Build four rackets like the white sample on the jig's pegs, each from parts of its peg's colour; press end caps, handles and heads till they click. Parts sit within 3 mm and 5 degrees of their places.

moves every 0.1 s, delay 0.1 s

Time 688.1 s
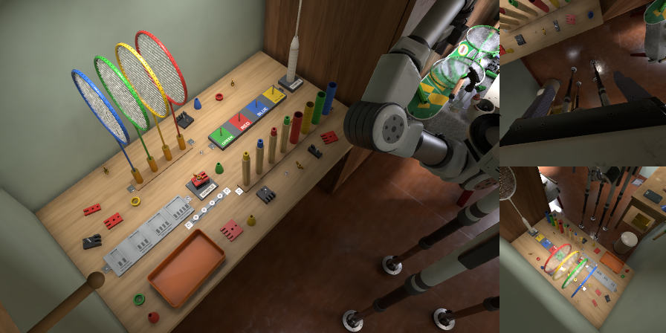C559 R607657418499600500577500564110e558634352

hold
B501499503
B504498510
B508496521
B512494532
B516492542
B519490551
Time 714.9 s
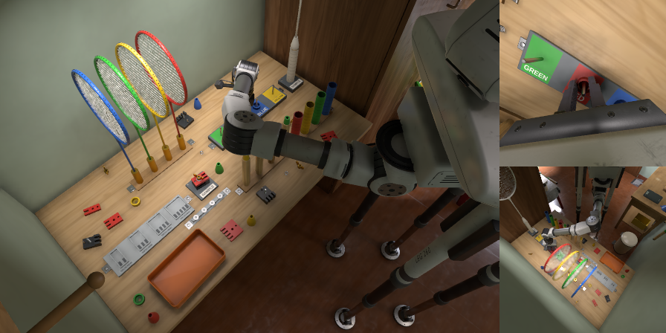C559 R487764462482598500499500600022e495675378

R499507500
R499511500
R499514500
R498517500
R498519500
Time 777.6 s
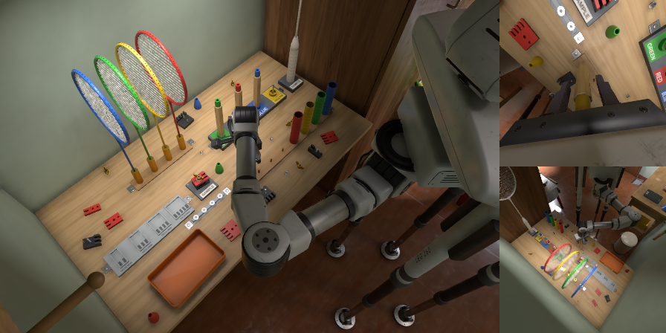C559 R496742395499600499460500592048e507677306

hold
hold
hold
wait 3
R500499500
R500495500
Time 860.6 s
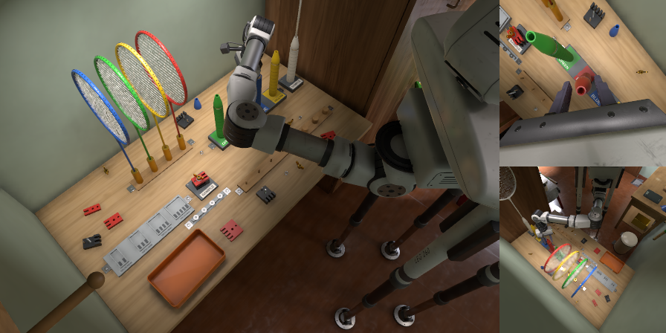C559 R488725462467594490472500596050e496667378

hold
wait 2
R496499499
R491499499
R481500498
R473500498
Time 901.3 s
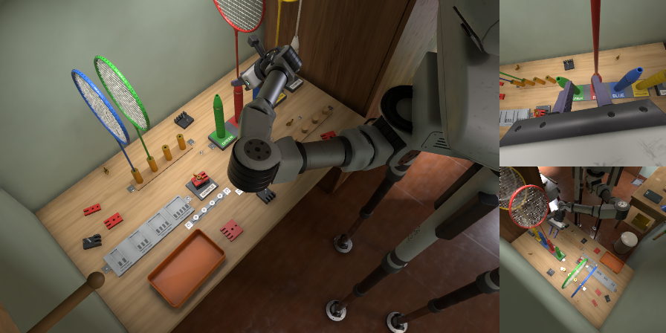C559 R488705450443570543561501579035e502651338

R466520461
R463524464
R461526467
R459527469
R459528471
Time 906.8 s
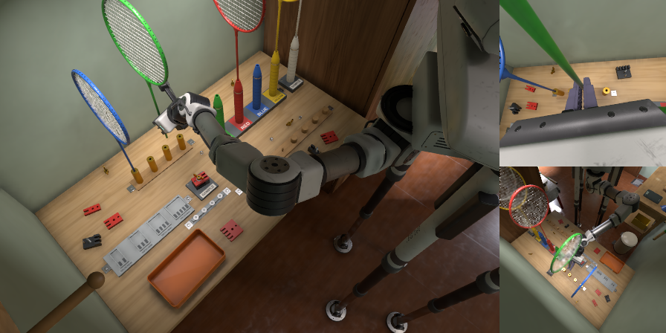C559 R431714422440570539555501583005e510644326

R537465526e501500499
R536463526e499498503
R536463525500501500500e500492505
R536463525500502500500e498496506
R537466524500503500500e497495508
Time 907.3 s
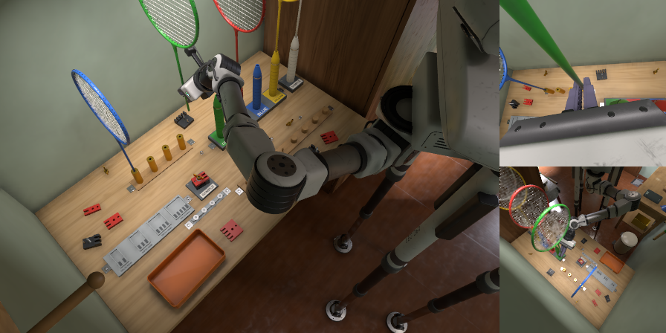C559 R451695435440570539556501583005e511642326

R537472523500504500500e495500508
R535483521500504500500e492508509
R531495517500503500500
R522506512500502500500
R513512507500502500500
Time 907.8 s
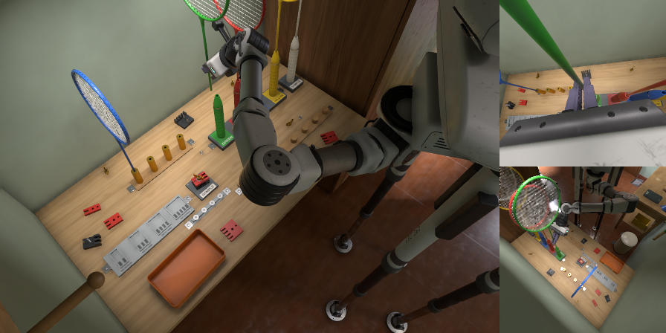C559 R468686445442570542560501580005e508643330

R507513503
R502510501
hold
R500502500
hold
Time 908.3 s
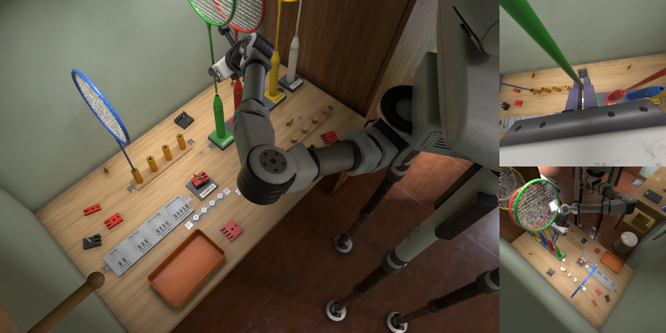C559 R470691446443570543561501579005e507645331

hold
R500505500
R500511500
R500514500
R500514500
R500518500
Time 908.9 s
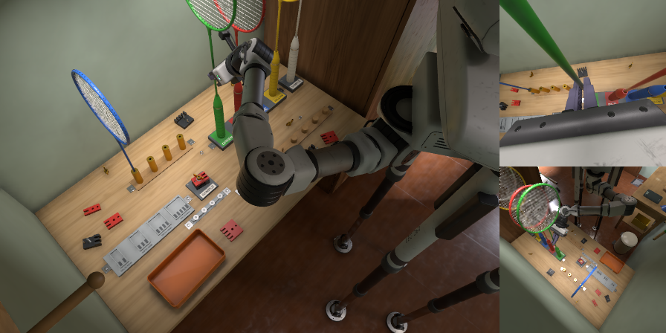C559 R470695446443570543561501579005e506646331

R501525500
R501529500
R500529500
R500524500
R499518501
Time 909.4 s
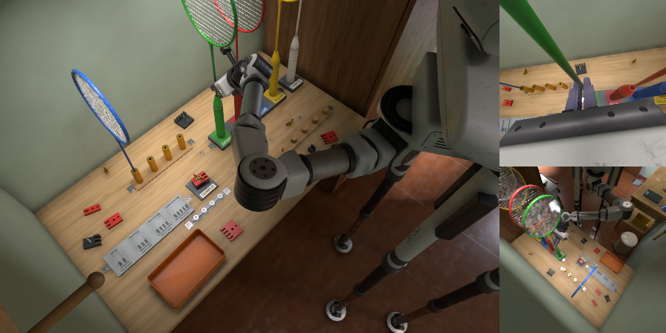C559 R470708446443570543561501579005e504653332

R499515501
R498519501
R498520500
hold
hold
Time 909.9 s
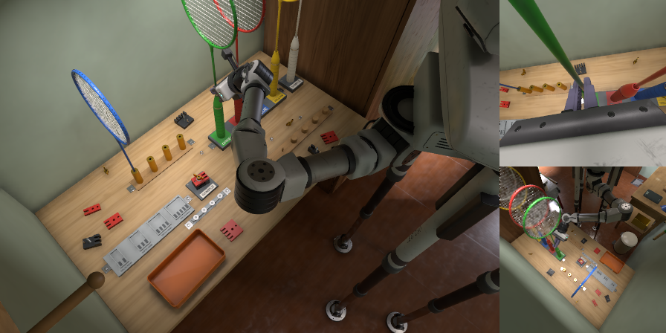C559 R470711447442568544561501579006e503656332

hold
R499508499
R500504498
R500501498
R501498498
hold
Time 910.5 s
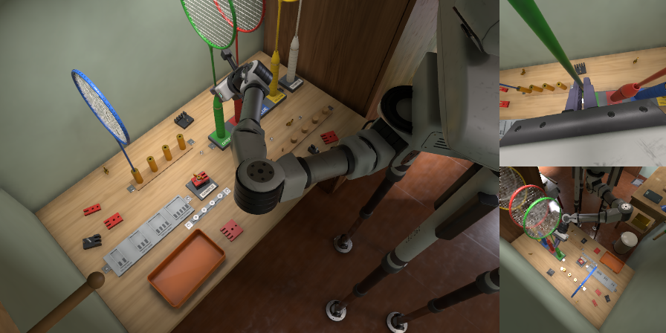C559 R470711447442569544561501579005e503656332

hold
R501499500
R501501500500500500530
hold
R500501499
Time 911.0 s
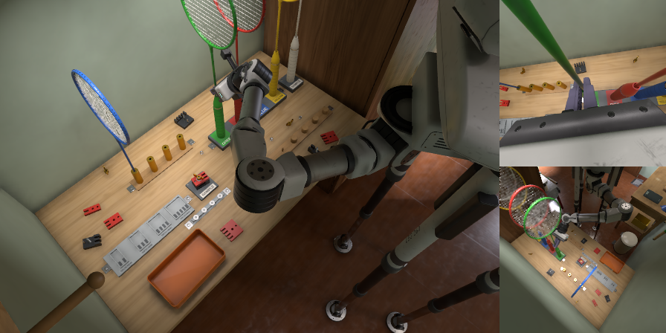C559 R470711446443570543561501579005e503656332

hold
hold
hold
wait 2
R502497498
R505494495
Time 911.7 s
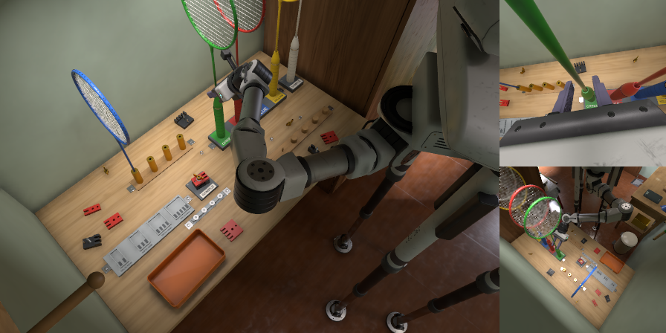C559 R470711446443570543561501579035e503656332

R509489490e506496490
R510487484
R506490476
R498497469500499499500
R487506463
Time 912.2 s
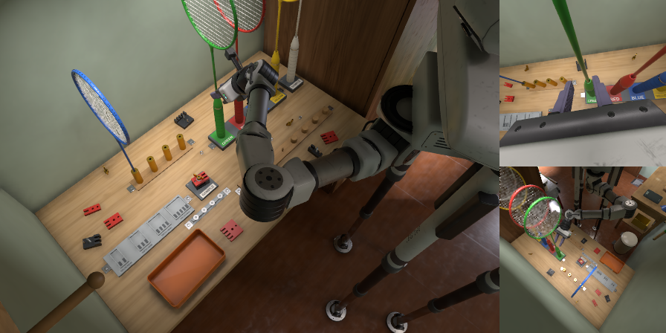C559 R474706440443570543561501579035e508653325

R478514460500499500500
R469521461500499500500
R464525464500498500500
R460528467
R459530469500498500500
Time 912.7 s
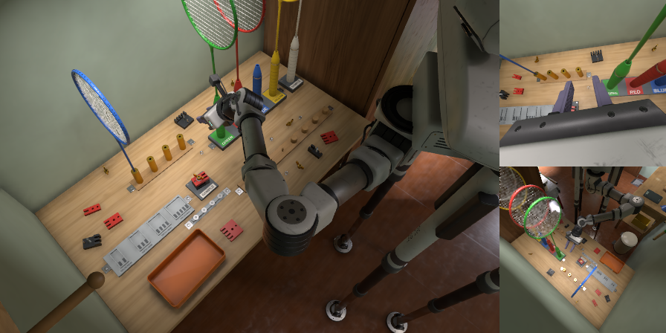C559 R462713421442570542559501580035e518657310

R458530472500498500500
R457531473500497500500
R457531475e497519501
R456530475499498500500
R455530476499498500500
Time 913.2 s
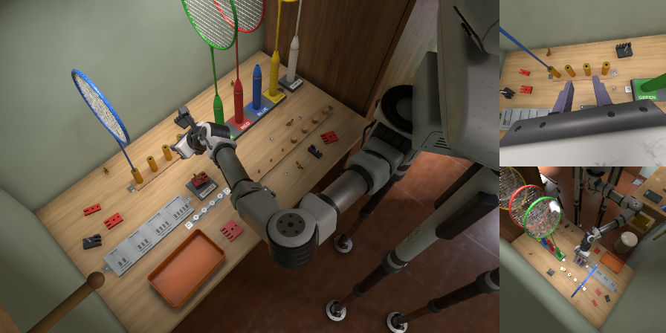C559 R440729406441571540557501582035e519665308

R455530478500497500500
R455529482
R455527486500498501500
R458522494500498501500
R463518502
